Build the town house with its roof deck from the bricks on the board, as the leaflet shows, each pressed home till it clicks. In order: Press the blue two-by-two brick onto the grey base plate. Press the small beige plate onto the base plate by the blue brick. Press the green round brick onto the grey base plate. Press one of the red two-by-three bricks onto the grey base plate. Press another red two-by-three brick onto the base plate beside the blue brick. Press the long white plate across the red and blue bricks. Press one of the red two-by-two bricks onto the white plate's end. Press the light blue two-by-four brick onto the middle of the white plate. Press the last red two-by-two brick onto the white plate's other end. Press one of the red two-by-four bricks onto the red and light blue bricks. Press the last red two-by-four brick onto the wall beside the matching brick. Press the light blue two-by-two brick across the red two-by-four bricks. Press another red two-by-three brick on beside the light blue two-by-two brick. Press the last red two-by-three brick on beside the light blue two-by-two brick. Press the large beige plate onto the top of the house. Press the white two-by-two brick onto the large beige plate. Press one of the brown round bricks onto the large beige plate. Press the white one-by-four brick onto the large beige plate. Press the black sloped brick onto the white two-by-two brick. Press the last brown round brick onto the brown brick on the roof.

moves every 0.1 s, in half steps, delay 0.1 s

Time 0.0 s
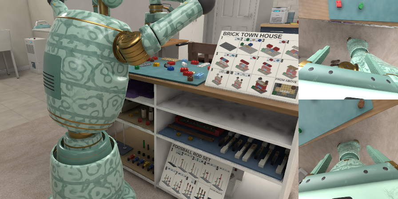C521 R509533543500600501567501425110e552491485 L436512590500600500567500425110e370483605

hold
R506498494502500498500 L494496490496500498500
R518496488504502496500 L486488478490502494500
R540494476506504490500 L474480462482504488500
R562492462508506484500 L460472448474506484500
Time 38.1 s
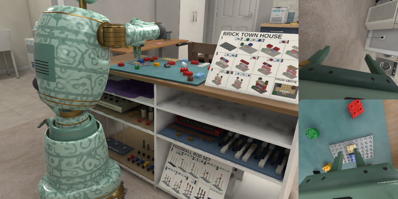C521 R480575648500600502438498579034e515525583 L317697602424565504441428538110e344596572

R500498402496516500510
R500506406496516500500
R500514414496516502500
R498514436498512502500
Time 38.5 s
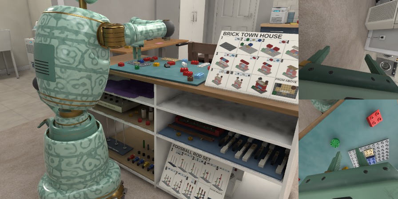C521 R481573631500600501446499584044e526522571 L317697602424565504441428538110e344596572

R500510460498506500500
R500506480
hold
hold
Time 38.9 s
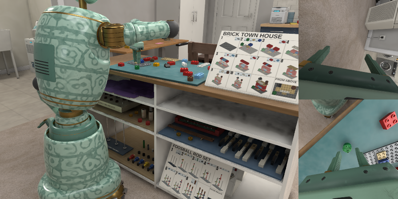C521 R481576620500600501452499588044e530522565 L317697602424565504441428538110e344596572

hold
R500514498
R500528498500502500500
R500536498
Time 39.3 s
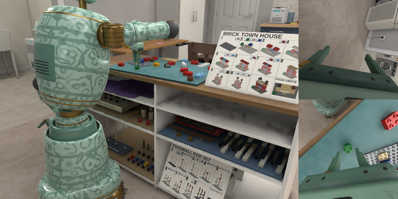C521 R481578619500600500452500588044e530523565 L317697602424565504441428538110e344596572

R500534498
R500522498
R500510498
R500502500
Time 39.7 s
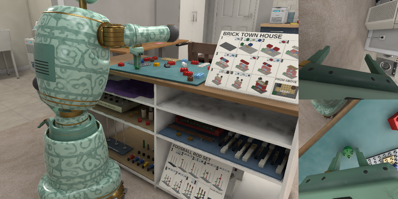C521 R481584619500600500453500588044e530527565 L317697602424565504441428538110e344596572

hold
R500500500500500500460
R500500500500500500460
R500498498500500500460
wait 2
R498500500
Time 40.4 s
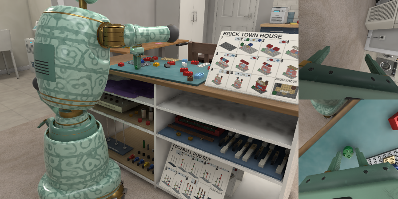C521 R482584619500600500453500588044e530527565 L317697602424565504441428538110e344596572

R498500500500500500465
hold
R500496500
R498486504
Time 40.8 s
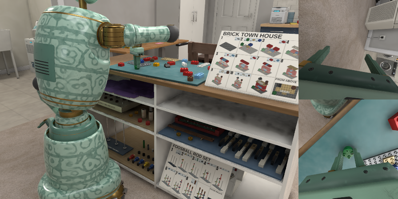C521 R481584619500600500453500588031e530528565 L317697602424565504441428538110e344596572

R496474514500502500500
R490464536500512500500
R482462558500522500500
R476470582500530500500
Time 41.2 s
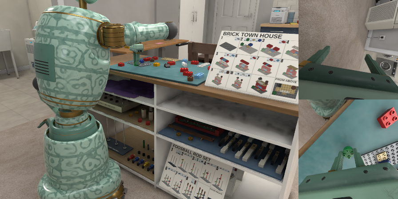C521 R480579624500600500458500591031e528524568 L317697602424565504441428538110e344596572

R470478598502536500500
R468486606502538498500
R468496606502538498500
R470504604504540498500
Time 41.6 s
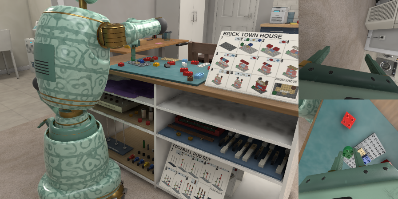C521 R473575645500600499483501598031e515519583 L317697602424565504441428538110e344596572

R472512592504538500500
R478512568504530500500
R486510542504522498500
R494506520502512498500
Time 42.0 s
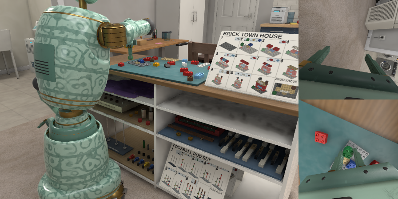C521 R468577661499600499505501600031e498520595 L317697602424565504441428538110e344596572

hold
hold
hold
R500512498502500502500
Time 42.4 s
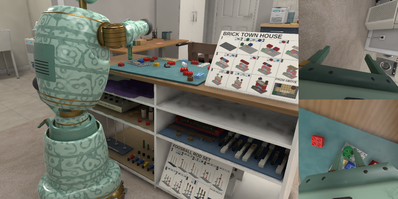C521 R467577663500600500511500599031e495521596 L317697602424565504441428538110e344596572

R500522498
R500522498
R500514498
R500508496
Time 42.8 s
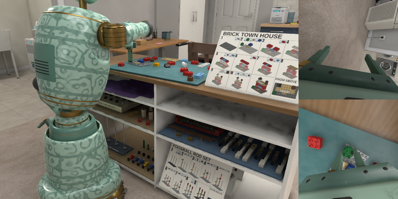C521 R467581663499600501511500599031e496523596 L317697602424565504441428538110e344596572

hold
R498500498
R494500502
R498502504
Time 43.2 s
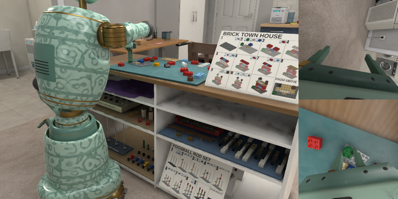C521 R467582663499600501511499599031e497524596 L317697602424565504441428538110e344596572

R504504504
R504518502
R502534498
R502532498
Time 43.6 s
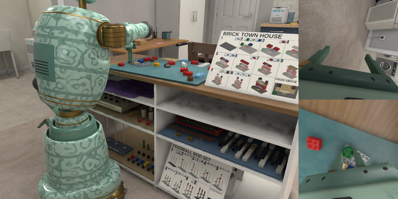C521 R467583663499600501511500599031e496525596 L317697602424565504441428538110e344596572

R502528498
R502516498
R502504498
R502502498
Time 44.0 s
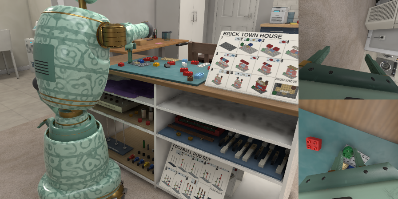C521 R467583663499600501511499599031e496525596 L317697602424565504441428538110e344596573

R502500498
hold
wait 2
R500500498500500498512
hold
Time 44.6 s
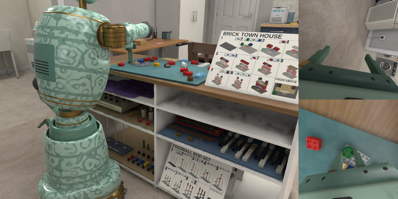C521 R467583663499600501510499599031e497525596 L317697602424565504441428538110e344596572

hold
R500500500
R500492500
R502478498
R508464490
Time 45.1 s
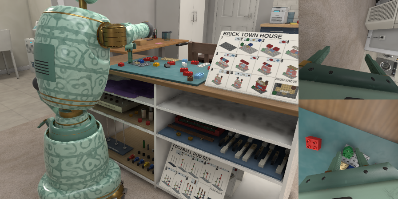C521 R467583663500600501510499599043e497524596 L317697602424565504441428538110e344596572

R520460478
R540462460500502500500e552468466
R560472442500504502500e572470450
R572480428498506502500
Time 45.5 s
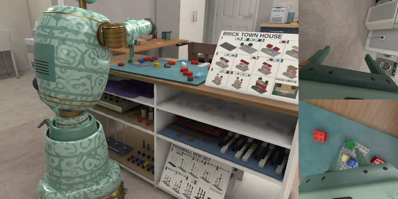C521 R472575659500600502511498599043e503519592 L317697602424565504441428538110e344596572

R576484422498508500500
R578486420498510500500
R580488418498512500500
R580490418498514500500
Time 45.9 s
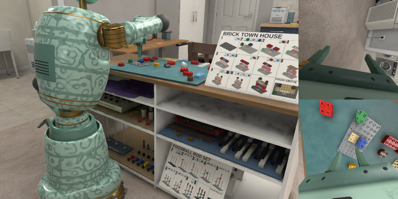C521 R485571646500600502515498599043e520515577 L317697602424565504441428538110e344596572

R578494420496516500500
R580496418496518500500
R580496418498518500500
R580498418498520500500
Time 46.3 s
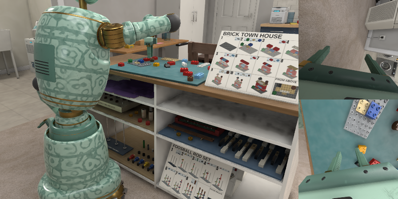C521 R505570627500600501527499596043e532514559 L317697602424565504441428538110e344596572

R578502420498520500500
R578504420498520500500
R580506418498520500500
R580508420498518500500
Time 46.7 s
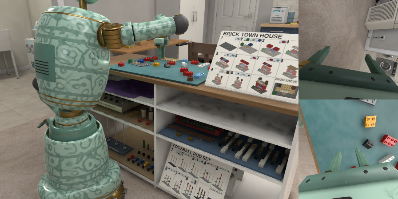C521 R520570613500600501539499592043e538515539 L317697602424565504441428538110e344596572

R578510422498514500500
R578512422498512500500
R578514422498512500500
R576516422500510500500
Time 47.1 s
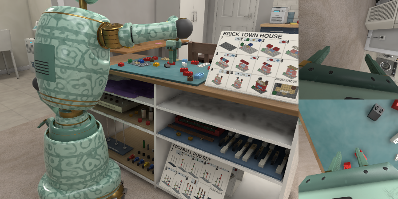C521 R539572594500600500551500586043e540519521 L317697602424565504441428538110e344596572

R572516428500506500500
R560514438498504500500
R540510460498504498500
R522506478
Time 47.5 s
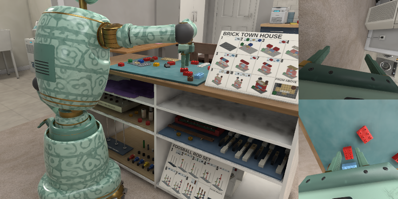C521 R555575579499600500555500583043e538522509 L317697602424565504441428538110e344596572

R508502490
hold
hold
hold
R500512500
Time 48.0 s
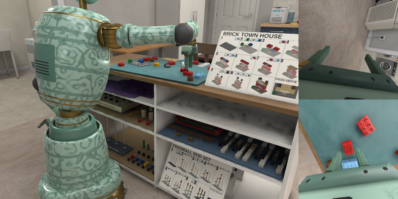C521 R558576577500600500556500583043e538523507 L317697602424565504441428538110e344596572

R500526500
R498536500
R498536498
R498524498e500500500
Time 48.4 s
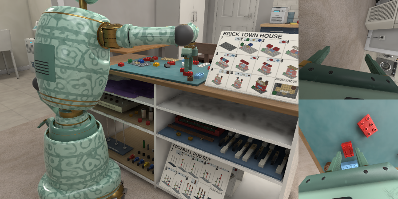C521 R558581577500600500556500583043e538524507 L317697602424565504441428538110e344596572

R500508500
hold
hold
R500500498500500500460
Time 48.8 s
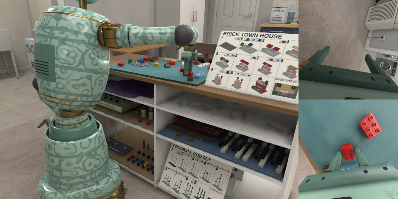C521 R558584577500600500556500583043e538524507 L317697602424565504441428538110e344596572

R500500498500500500460
R498500500500500500469
hold
R498496500
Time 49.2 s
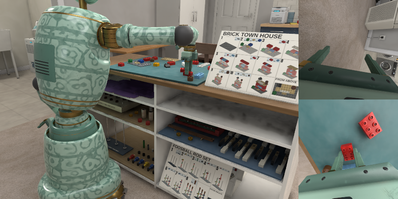C521 R558584577500600500556500583031e538525507 L317697602424565504441428538110e344596572

R496484504
R490472512
R474464530500502500500
R458462550
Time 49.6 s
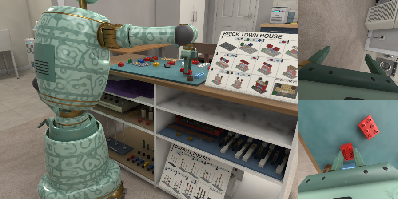C521 R557581578500600500556500583031e538524508 L317697602424565504441428538110e344596572

R442468570500504500500
R432476582
R430480586500504500500
R428482584502506500500
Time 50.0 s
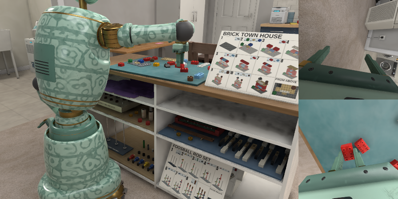C521 R545575591500600500558500581031e540520519 L317697602424565504441428538110e344596572

R428484586502508500500e496474584
R428484586500510500500
R428488586500510500500
R428490586502512500500
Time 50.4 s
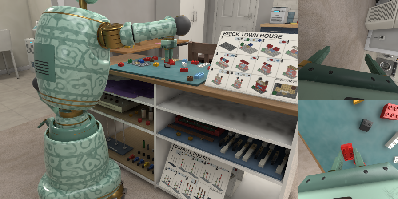C521 R529571609500600499563500578031e539515537 L317697602424565504441428538110e344596572

R428492586502512500500
R428494586502512500500
R426496588502512500500
R428500588502512500500
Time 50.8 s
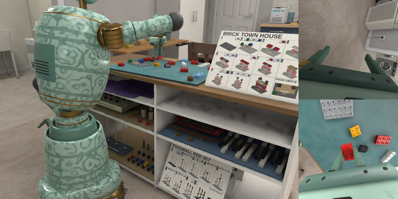C521 R514570627500600499569500572031e532512557 L317697602424565504441428538110e344596572

R428502586502510500500
R428506586502508500500
R428508588502506500500
R430508586502506500500
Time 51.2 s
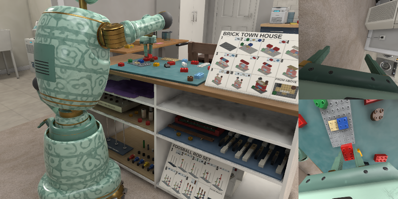C521 R499570643500600499574501567031e520511577 L317697602424565504441428538110e344596572

R434512582502506498500
R442514572
R456518554
R476518532504502500500
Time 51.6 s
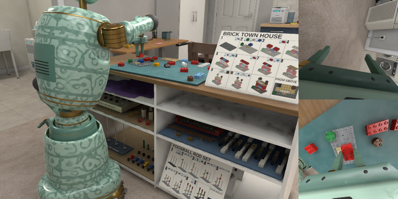C521 R483573662500600499577501564031e501515593 L317697602424565504441428538110e344596572

R490512514
hold
hold
hold
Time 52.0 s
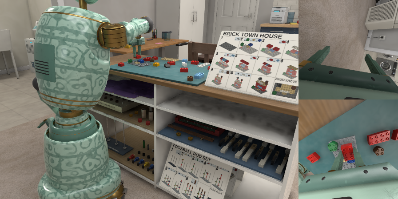C521 R479576666500600500578500563031e496518596 L317697602424565504441428538110e344596572

hold
R502510498e500498500
R502520496
R502522496
R502520496
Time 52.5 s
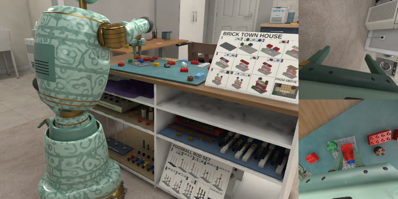C521 R480578666500600500578500563031e497518596 L317697602424565504441428538110e344596572

R502516498
R500512498
R500508500
R502502502
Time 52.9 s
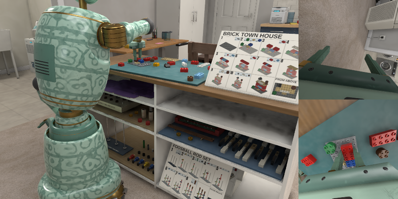C521 R480581666500600500578500563031e498520595 L317697602424565504441428538110e344596572

R502502500
R502502494
R498502496
R494504498
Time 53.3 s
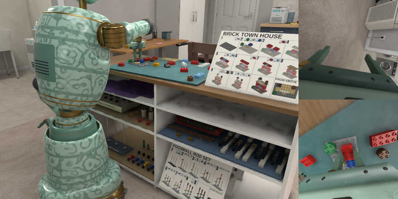C521 R480582666500600501578500563031e498520595 L317697602424565504441428538110e344596572

R494520500
R498534500
R498534500500498502500
R498530500
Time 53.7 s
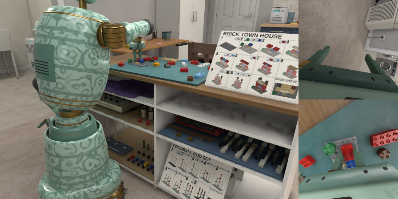C521 R480583666501600501578499563031e497521595 L317697602424565504441428538110e344596572

R498516500
R498504500
R498500500
hold
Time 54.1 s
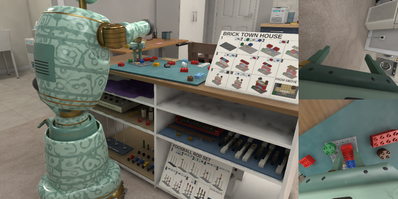C521 R480583666500600501578500563031e498521595 L317697602424565504441428538110e344596572

hold
hold
R498500500500500500513
hold
hold
